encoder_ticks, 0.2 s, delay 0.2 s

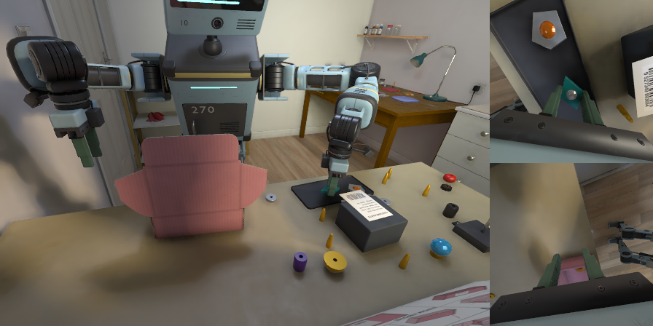R joints 134 46 -87 89 -82 101 -50, 562 -284 210, 0 1 -100, -100 -6 0, 40. L joints 136 63 -118 106 -88 73 -70, 494 368 35, 1 0 -100, 93 -36 1, 35. Torso joints 331. Base. Camera 1083 19 476, -86 10 -49, 10 99 2
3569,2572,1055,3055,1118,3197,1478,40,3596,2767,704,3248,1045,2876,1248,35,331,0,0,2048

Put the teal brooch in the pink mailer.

3568,2572,1055,3054,1118,3197,1477,40,3651,2732,763,3267,1106,2967,1317,25,331,0,0,2048
